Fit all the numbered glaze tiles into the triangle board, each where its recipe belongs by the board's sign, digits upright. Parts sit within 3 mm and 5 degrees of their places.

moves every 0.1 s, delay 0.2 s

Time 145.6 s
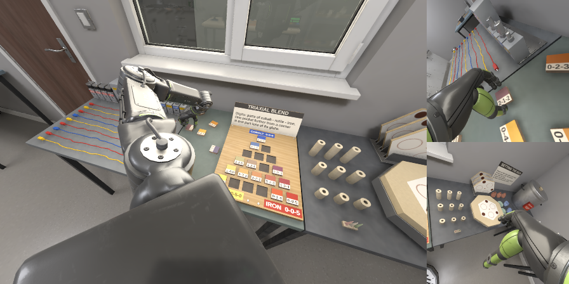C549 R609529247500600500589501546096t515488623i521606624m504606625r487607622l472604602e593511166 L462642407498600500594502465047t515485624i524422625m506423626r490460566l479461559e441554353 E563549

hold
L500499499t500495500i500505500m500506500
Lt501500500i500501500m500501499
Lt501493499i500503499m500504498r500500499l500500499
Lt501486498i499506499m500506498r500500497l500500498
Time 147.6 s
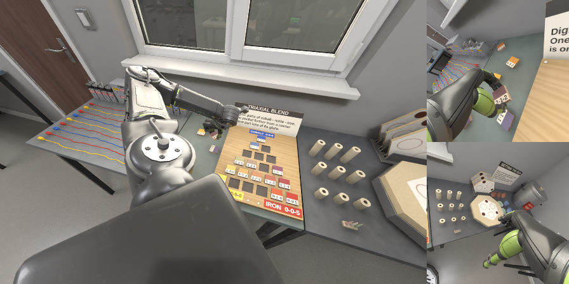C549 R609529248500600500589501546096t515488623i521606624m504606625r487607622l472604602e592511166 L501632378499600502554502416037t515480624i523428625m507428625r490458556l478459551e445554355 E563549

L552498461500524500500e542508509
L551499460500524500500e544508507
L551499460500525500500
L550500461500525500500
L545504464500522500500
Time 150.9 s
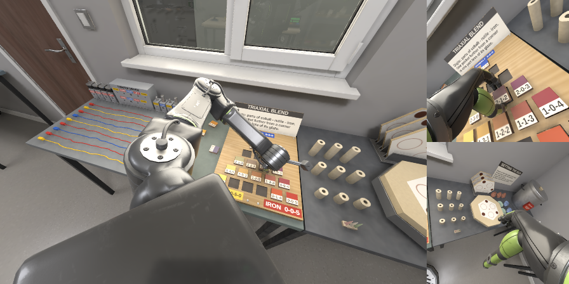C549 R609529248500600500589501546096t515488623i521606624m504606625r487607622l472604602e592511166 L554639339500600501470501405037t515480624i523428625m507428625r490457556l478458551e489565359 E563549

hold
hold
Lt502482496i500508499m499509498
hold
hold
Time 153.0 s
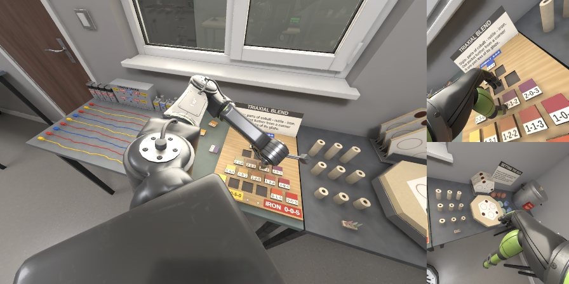C549 R609529248500600500589501546096t515488623i521606624m504606625r487607622l472604602e592511166 L550635344500600502478502403048t515485624i523422625m506422625r490461563l479461558e484563360 E563549

L462498548500477500500r500500502
L462498548500476500500r500499501
L462499547500476500500r500499501
L463499547500476500500
L463499548501476501500
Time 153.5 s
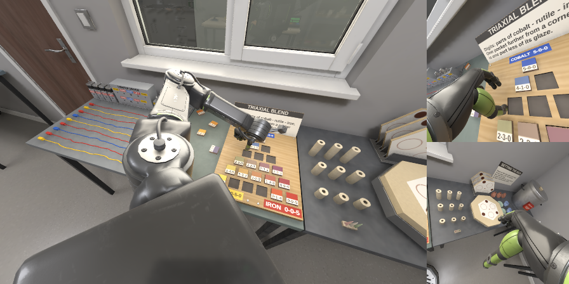C549 R609529248500600500589501546096t515488623i521606624m504606625r487607622l472604602e592511166 L532633368500600501517501402048t515485624i523422625m506422625r490460566l478461560e467558360 E563549

L463498547501477501500
L462499547500477500500
L463501547500477500500
L465504545501478500500
L470509539501480500500
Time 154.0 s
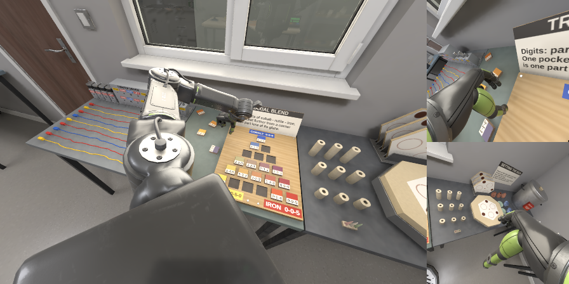C549 R609529248500600500589501546096t515488623i521606624m504606625r487607622l472604602e592511166 L512633394499600501558501418048t515485624i523422625m506422625r490460566l478461560e457557359 E563549

L477511530501485500500
L483510521501489500500
L490507512501494500500
L495503505501497500500
hold
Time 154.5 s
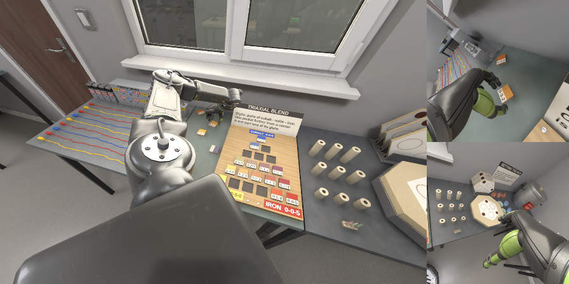C549 R609529247500600500589501546096t515488623i521606624m504606625r487607622l472604602e592511166 L497638413498600501581502441048t515485624i523422625m506422625r490460566l478461560e460559359 E563549

L499499499
hold
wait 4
L500498498
hold
hold
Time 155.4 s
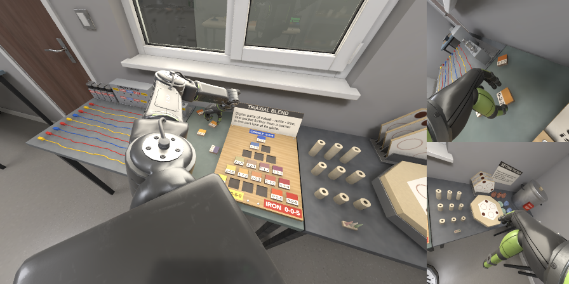C549 R609529247500600500589501546096t515488623i521606624m504606625r487607622l472604602e592511166 L496640415498600501582502443048t515485624i523422625m506422625r490460566l478461560e461559359 E563549

L500498499
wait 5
L499503499499500500500
L499507499e507501502
L499510499e508501502
L500509500500500500500
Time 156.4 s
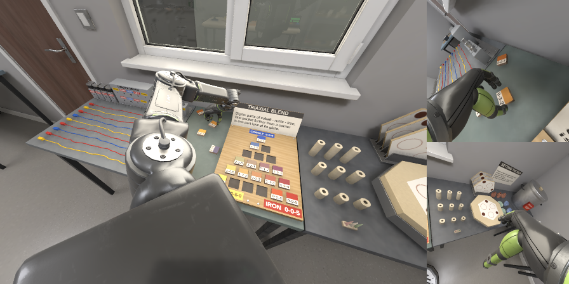C549 R609529247500600500589501546096t515488623i521606624m504606625r487607622l472604602e592511166 L496641415498600500582502443048t515485624i523422625m506422625r490460566l478461560e461560359 E563549

L499507499
L500504499t500495500i500505500m500504500
hold
Lt500495500i500505500m500504500
Lt500499500i500504500m500504500
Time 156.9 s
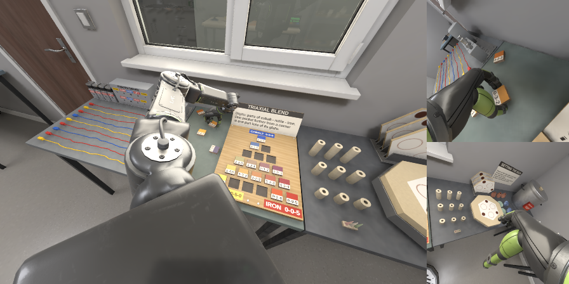C549 R609529247500600500589501546096t515488623i521606624m504606625r487607622l472604602e592511166 L496645415498600500582502443043t515483624i523425625m506424625r490460566l478461560e464560360 E563549

Lt500501500i501500500m500504500
Lt500493499i500503500m500501500r500500499
Lt501485498i499505499m500503499r500500497l501500497
Lt501481496i499508498m500505498
L499497498i499509498m500507498r500500497
L499490498t501483496i499511498m500509498r500500497l501500498
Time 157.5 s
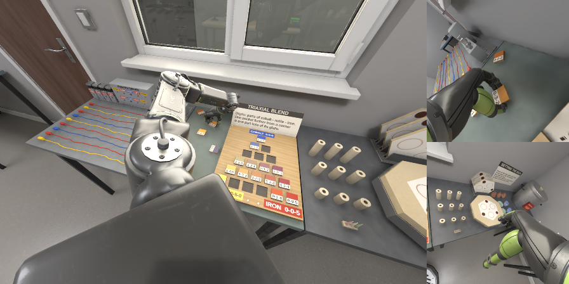C549 R609529247500600500589501546096t515488623i521606624m504606625r487607622l472604602e592511166 L496645415498600500582502443038t515480624i524427626m506427625r490460565l479461559e464560360 E563549

L500483497r500500497l501499498
L504478489500499500500r500500497l500500498
L507476478500498500500t502482496r500500497l500500498
L512479464500497500500
L516483452500496500500r500499498l500499498
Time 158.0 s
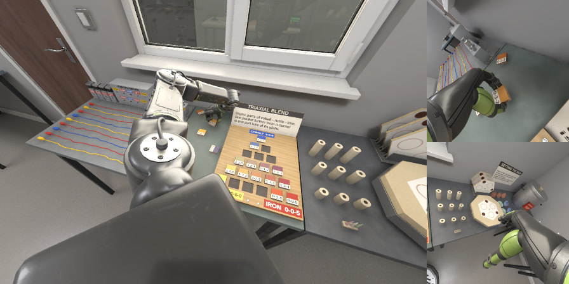C549 R609529247500600499589501546096t515488623i521606624m504606625r487607622l472604602e592511166 L496639413498600500583502444037t515479624i524428625m507427625r490460560l479460555e461558359 E563549

L520490442500495500500
L522496437500494500500
L523499435500494500500i499510498r499499499l500499499
L523499434500494500500
L523499434499494500500e529506503
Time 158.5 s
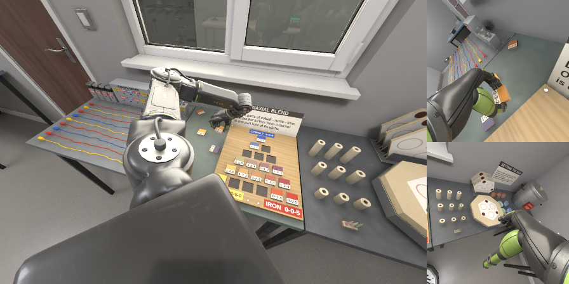C549 R609529247500600500589501546096t515488623i521606624m504606625r487607622l472604602e592511166 L506632388498600501587502450037t515479624i524428626m507427625r491459558l479460552e460557359 E563549

L522500434499494500500r500499499l500499499e534507502
L523500434499494500500e542504501
L523500434499494500500e548497500
L523500434499495500500e558488496
L522500435499495500500e564484490
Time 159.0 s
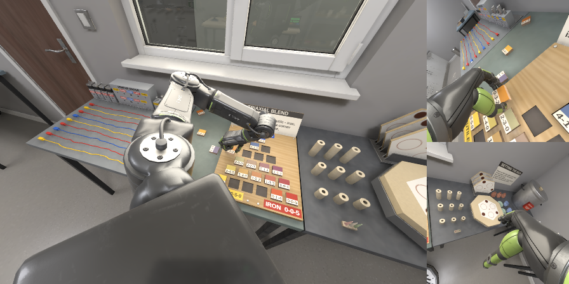C549 R609529248500600500589501546096t515488623i521606624m504606625r487607622l472604602e592511166 L518633354499600501592502460037t515479624i524428625m507427625r490458556l478458551e475560361 E563549

L520503442500494501500e558490487
L517507450500495501500e548502485
L512509463499496500500e533508487
L508508475
L503504486
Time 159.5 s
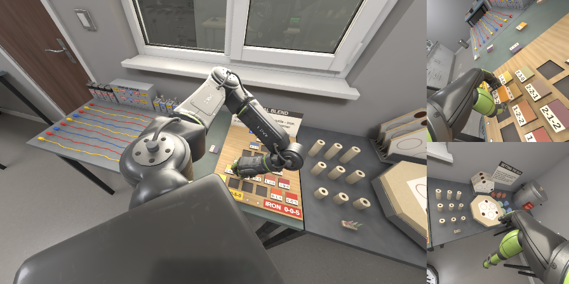C549 R609529248500600500589501546096t515488623i521606624m504606625r487607622l472604602e592511166 L529634323498600501595503468037t515479624i524428625m507427625r490458556l478458551e504556356 E563549

L501501494
hold
hold
hold
L499499500500499500500
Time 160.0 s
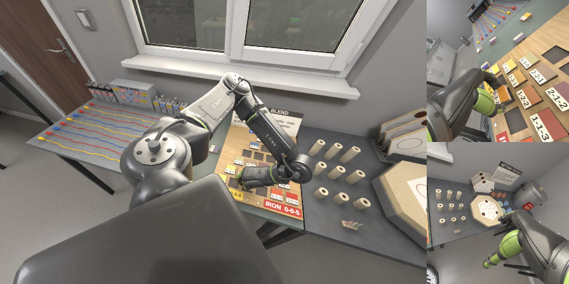C549 R609529248500600500589500546096t515488623i521606624m504606625r487607622l472604602e592511166 L531636316498600500595502470037t515479624i524428625m507427625r490458556l478458551e510558353 E563549

hold
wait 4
Lm499509497r500499500
L499500500
hold
hold
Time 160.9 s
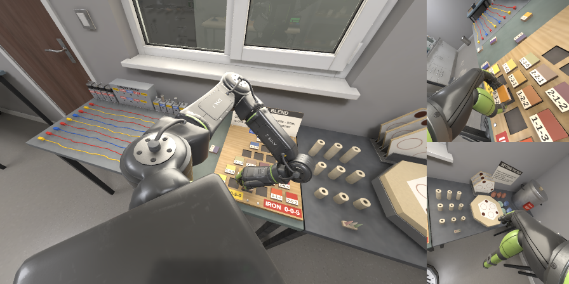C549 R609529248500600500589501546096t515488623i521606624m504606625r487607622l472604602e592511166 L531636316498600500596502471037t515479624i524428625m506427625r490457556l478458551e510558353 E563549

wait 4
L500502500
L501505500499500500500
L501507500
L500507499
L499506499
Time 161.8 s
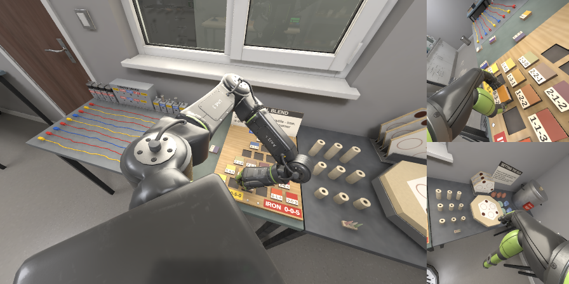C549 R609529248500600500589501546096t515488623i521606624m504606625r487607622l472604602e592511166 L531638316498600499596502471037t515479624i524428625m506428625r490457556l478458551e510559353 E563549

L499504500
hold
hold
hold
hold
hold
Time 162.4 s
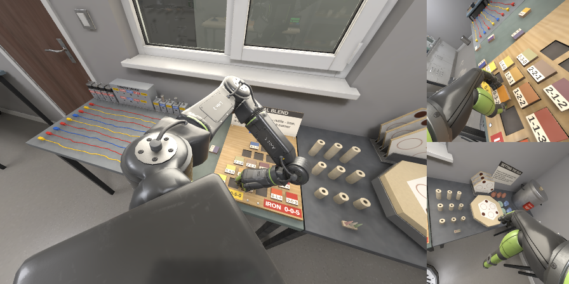C549 R609529248500600500589501546096t515488623i521606624m504606625r487607622l472604602e592511166 L531641316498600499596502471037t515479624i524428625m506428625r490457556l478458551e510561353 E563549

Lt501491499i500505499m500504499
Lt500501500i500501500m500501500
Lt500502500i500498500m500498500
Lt500504500i500496500m500496500
Li500496500m500496500
Lt500503500i500497500
hold
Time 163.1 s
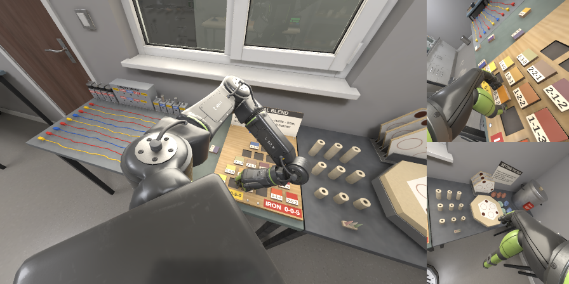C549 R609529248500600500589501546096t515488623i521606624m504606625r487607622l472604602e592511166 L531641316498600499596502471043t515482624i524424626m506424625r490457556l478458551e510561353 E563549

Lt500502500
L499496499i500499500r500501501l500501501
L499489499501500499500t500500499r500500503l501503503
L494484502501497499500t500499500r500501504l501503504
L486483506501493499500r500502507l501501505
L473485512500488500500l500500503
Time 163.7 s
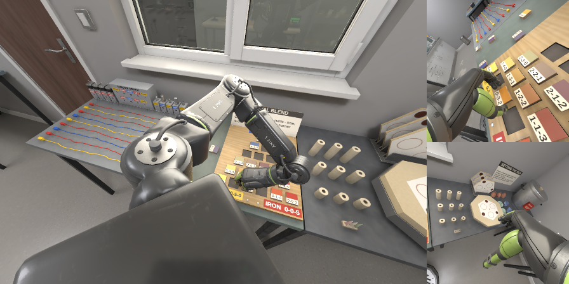C549 R609529248500600500589501546096t515488623i521606624m504606625r487607622l472604602e592511166 L531638316499600500596501471047t515485624i524422626m506423625r490458558l478460553e510560353 E563549

L461489518500483500500r500501505l500501503
L452494523500478500500r500500502l500500502
L446497526500474500500
L443499528500473500500r500500501l501500502
L442499528500473500500
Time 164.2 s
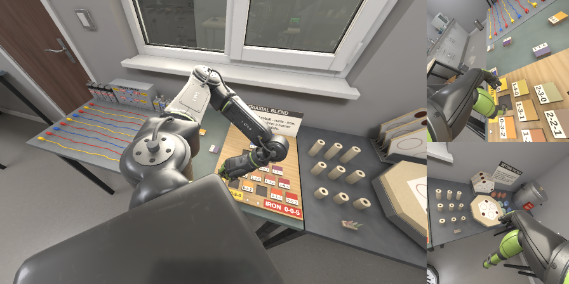C549 R609529248500600500589501546096t515488623i521606624m504606625r487607622l472604602e592511166 L513633325499600500600501501047t515484624i524422626m506423625r490460565l478461558e488556360 E563549

L442500527499473500500l500500501
L442500527499473500500
L442500527500472501500
L443501527501472501500e440497465
L447504525500475501500e452501467
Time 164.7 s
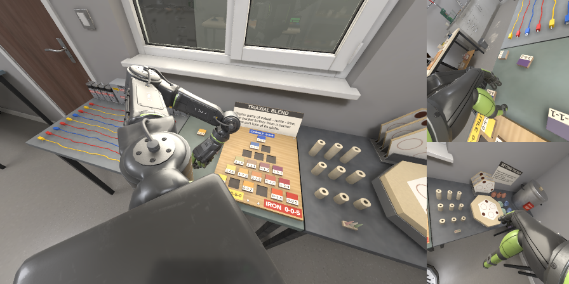C549 R609529248500600500589501546096t515488623i521606624m504606625r487607622l472604602e592511166 L482633340500600499587501550047t515484624i524422626m506423625r490460566l478461560e444554355 E563549

L453509522500478500500e467501474
L463512517500482500500e480498483
L474512512501488501500e490498491
L485509507501493501500e496500496
L494504503
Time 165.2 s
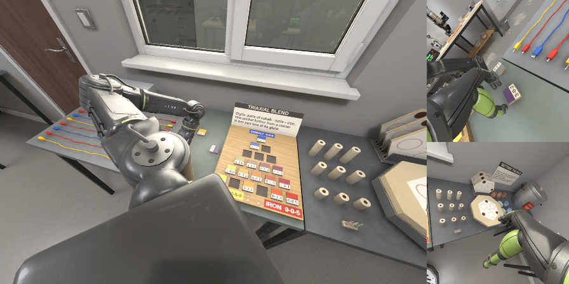C549 R609529248500600500589500546096t515488623i521606624m504606625r487607622l472604602e593511166 L458637352500600498559502580047t515484624i524422626m506423625r490460566l478461560e422553340 E563549

L499500501500499500500
hold
hold
hold
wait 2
L501499499
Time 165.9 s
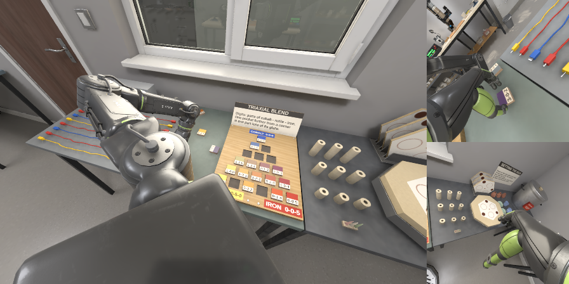C549 R609529248500600500589500546096t515488623i521606624m504606625r487607622l472604602e593511166 L455639354499600498556502583047t515484624i524422626m506423625r490460566l478461560e421553339 E563549

hold
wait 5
L500502499
L500506499500500501500
L500509500
L500510500
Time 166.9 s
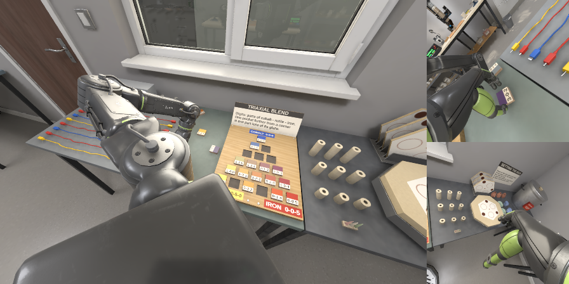C549 R609529248500600500589500546096t515488623i521606624m504606625r487607622l472604602e593511166 L455640354499600498556502583047t515484624i524422626m506423625r490460566l478461560e421553339 E563549

L501507499
L501503499t500495500i500505500m500505500
L500501499
Lt500495500i500506500m500505500
Lt500499500i500501500m500501500
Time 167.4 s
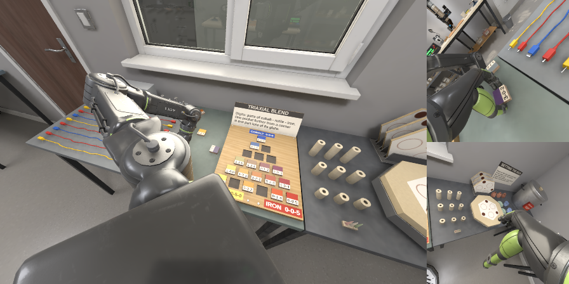C549 R609529248500600500589500546096t515488623i521606624m504606625r487607622l472604602e593511166 L455644354499600498556502583042t515482624i524424626m506425625r490460566l478461560e424553342 E563549

Lt500493499i499503499m500503499r500500499l501500499
Lt501486497i499506498m500506498r500500497l501500497
L500498499t501482496i499508498m500508497
L500491499r500500497l501500497
L502483499501499500500i499509499m500509498r500500497
L510479498501495500500r500500497l500500498
L521478498500490500500r500500497l500500498
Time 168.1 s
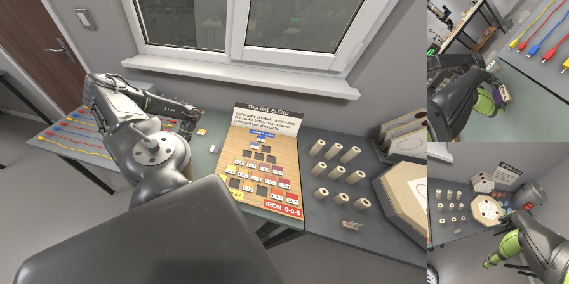C549 R609529248500600500589501546096t515488623i521606624m504606625r487607622l472604602e593511166 L455643354499600498556502583037t515479624i524427625m507427625r490460563l479461557e423553341 E563549

L535480498500483500500e507505506
L547484498500477500500r500499497l500499498e514506512
L555490498500473500500
L560495498500471499500
L562498497500470499500r499499498l500499499
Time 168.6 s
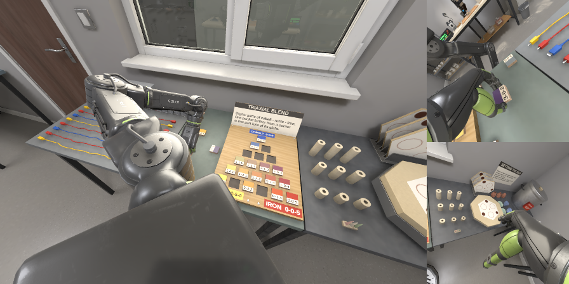C549 R609529248500600500589500546096t515488623i521606624m504606625r487607622l472604602e593511166 L469633353499600499535501594037t515479624i524427625m507427625r491460559l479461553e425554343 E563549

L562498497500470499500
L562499497500469499500
L562499497500469499500r500498499l500499499
L562499497501469499500
L562499498501469499500
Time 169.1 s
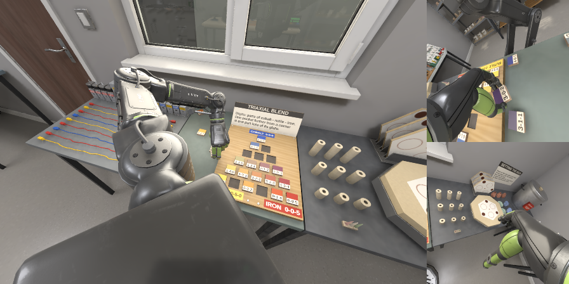C549 R609529248500600500589500546096t515488623i521606624m504606625r487607622l472604602e592511166 L502632352500600498480501598037t515479624i524427625m507427625r490459556l478459552e439554352 E563549

L562499497500469499500
L562500497501469499500e531496511
L562501497501470498500e535495510
L562501498501470498500e538495509
L555504498501473499500e538496506
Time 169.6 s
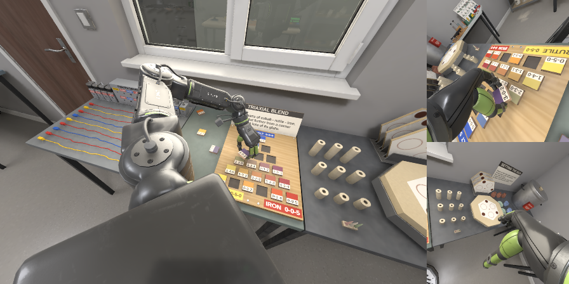C549 R609529248500600499589501546096t515488623i521606624m504606625r487607622l472604602e592511166 L535633351500600498431501572037t515479624i524427625m507427625r490457556l478458551e455553358 E563549

L546506498501477499500e538495503
L534507498501483499500e532493501
L523507498501488499500
L511504499501494499500
L504501499501497499500
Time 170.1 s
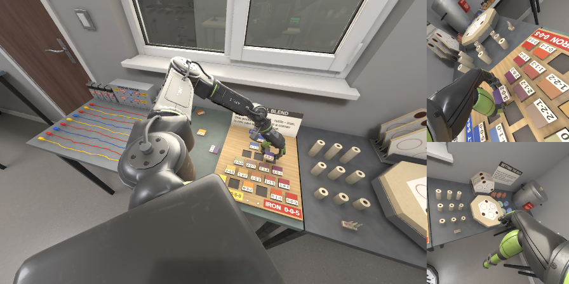C549 R609529248500600500589501546096t515488623i521606624m504606625r487607622l472604602e592511166 L561636350501600499406501535037t515479624i524427625m507427625r490457556l478458551e474550361 E563549

hold
L500499499
hold
hold
hold
hold
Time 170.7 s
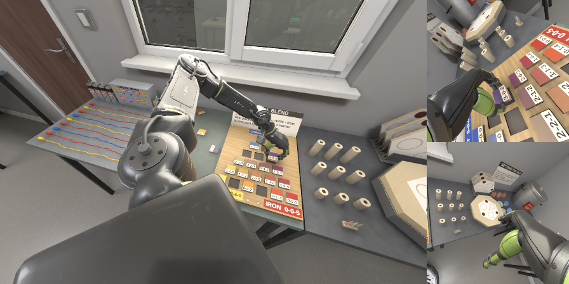C549 R609529248500600500589501546096t515488623i521606624m504606625r487607622l472604602e592511166 L565637350501600500404502529037t515479624i524427625m507427625r490457556l478458551e478549361 E563549

hold
L498498499
hold
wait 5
L499502499500501500500
L499505498
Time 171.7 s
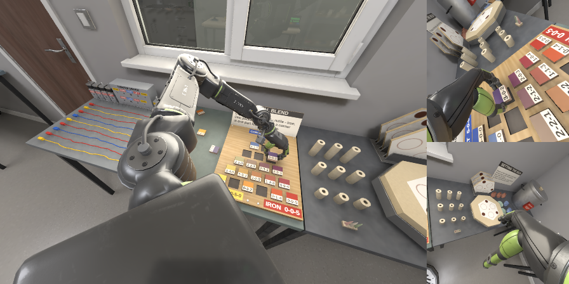C549 R609529248500600500589501546096t515488623i521606624m504606625r487607622l472604602e592511166 L564637351501600500404501529037t515479624i524427625m507427625r490457556l478458551e478549361 E563549

L499506498
L500505499
L500505499
L500504499
hold
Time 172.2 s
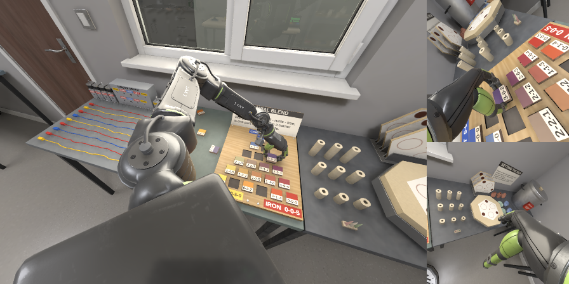C549 R609529248500600500589501546096t515488623i521606624m504606625r487607622l472604602e592511166 L564640350501600499404501530037t515479624i524427625m507427625r490457556l478458551e479551361 E563549

L499499499
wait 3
Lt501491499i500504500m499505499
Lt500501500i500501500m500501500
Lt500502500i500498500m500498500
Lt500504500i500496500m500496500
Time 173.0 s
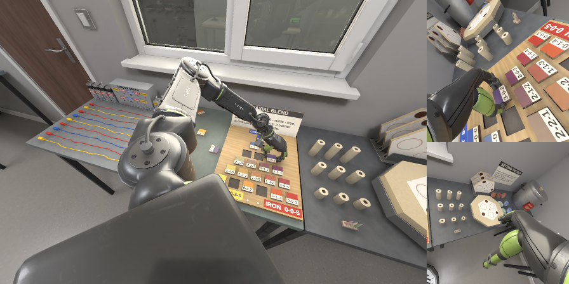C549 R609529248500600500589501546096t515488623i521606624m504606625r487607622l472604602e592511166 L564641350501600500405501530037t515479624i524427626m507427626r490457556l478458551e479551361 E563549

Li500496500m500496500
Lt500503500
hold
Lt500502500
L500496499t500502500
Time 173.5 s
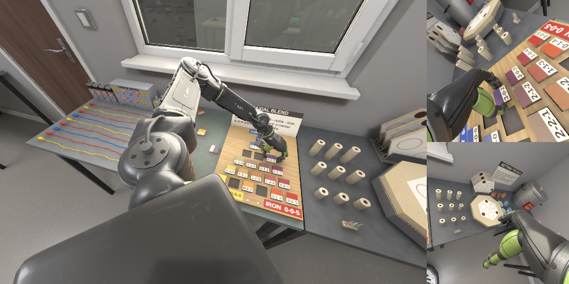C549 R609529248500600500589501546096t515488623i521606624m504606625r487607622l472604602e592511166 L564641350501600500405501530046t515484624i524422626m507422626r490457556l478458551e479551361 E563549

L500489499t500502500
L495484500500504500500t500501500m500499500r500502502l500501502
L485482502500510500500t500499500r500501504l500501503
L472485505500518500500r500503504l501502506
L460489509500527500500r500501506l500501504
L451493511500534500500r500500504l500500503
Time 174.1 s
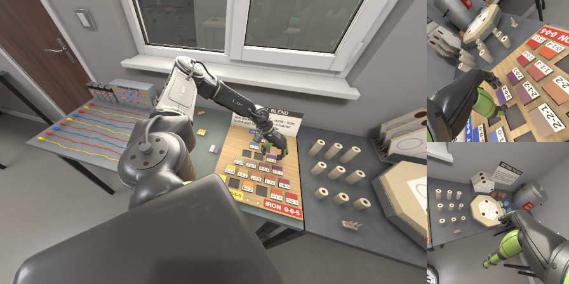C549 R609529248500600500589501546096t515488623i521606624m504606625r487607622l472604602e592511166 L562636351501600500407501536048t515485624i524422626m507422626r490458558l478459553e474551361 E563549

L445496513499539500500r500500504l500500502
L442498514499542500500
L440499514500543501500r500500502l501500501
L440500513501543501500l501500501
L439501514500542501500r500500501
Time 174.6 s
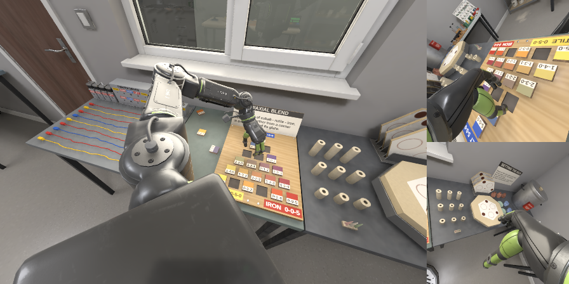C549 R609529248500600500589501546096t515488623i521606624m504606625r487607622l472604602e592511166 L536633358502600498445502584047t515484624i524422626m507422626r490460565l478460558e461554360 E563549

L443505513500539501500l500501501
L450510512501535501500
L460513509501528502500
L472512506500520502500
L483509504501512501500
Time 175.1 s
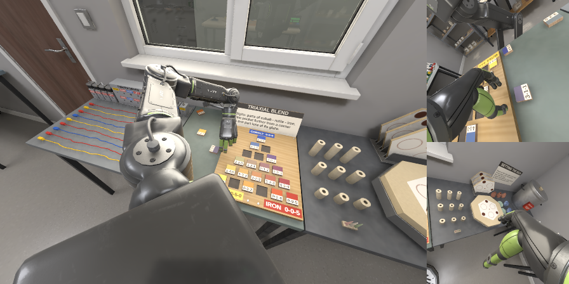C549 R609529248500600500589501546096t515488623i521606624m504606625r487607622l472604602e592511166 L506635365501600498515502599047t515484624i524422626m507422626r490460566l479461559e456555358 E563549

L492505501501506501500
L497501500
hold
hold
hold
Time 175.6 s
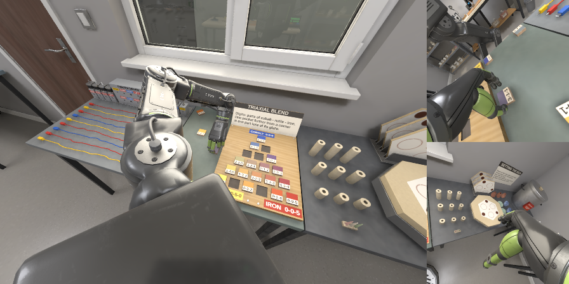C549 R609529248500600500589501546096t515488623i521606624m504606625r487607622l472604602e592511166 L498640367499600498535502594047t515484624i524422626m507422626r490460566l478461560e455555358 E563549

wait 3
L499503498
L499507498
L499509498e506500502
L500509499e507499502
L500507499
L500504499t500495500i500506499m500506499
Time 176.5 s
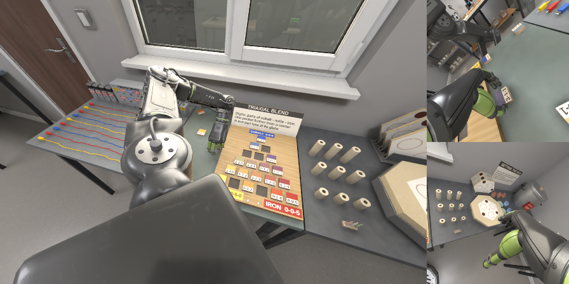C549 R609529248500600500589501546096t515488623i521606624m504606625r487607622l472604602e592511166 L497643367499600498535502594047t515484624i524422626m507422626r490460566l478461560e457556359 E563549

hold
Li500505500m500505500
Lt500499500i500500501m499500500
Lt500493499i499502500m500502499r500500499l500500499
Lt501486497i499506498m500505498r500500497l501500497
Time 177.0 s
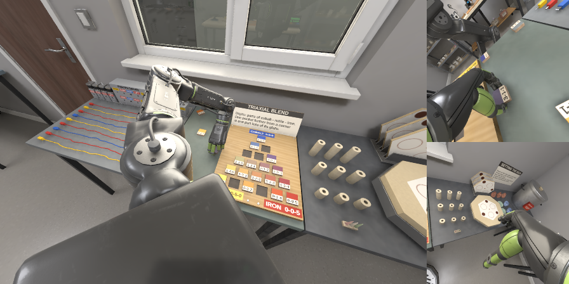C549 R609529248500600500589501546096t515488623i521606624m504606625r487607622l472604602e592511166 L497645367499600498535502594040t515482624i524427625m507427625r490460566l478461560e458556359 E563549

L499498498t501483497i499508498m500508498
L499491498r500500497l501499497
L501483499500499500500t501484497i499509498m500509498r500500497
L507480497500494499500r500500497l500500498
L515480495500486499500r500500497l500500498
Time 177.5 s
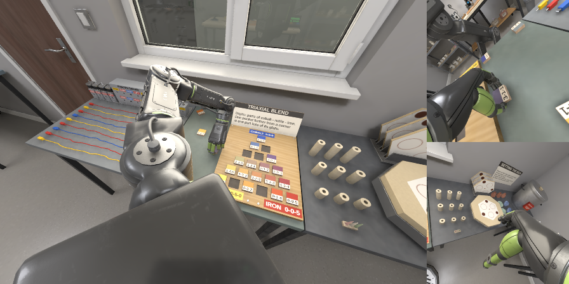C549 R609529248500600500589501546096t515488623i521606624m504606625r487607622l472604602e592511166 L497643366499600498535502594037t515479624i523427625m506427625r490460562l479460556e457555359 E563549

L526480493500477500500
L535482491500469500500r500499497l500499498
L542488489500463500500
L546493488500460500500
L547497487500459499500m499508498r499499499l500499499
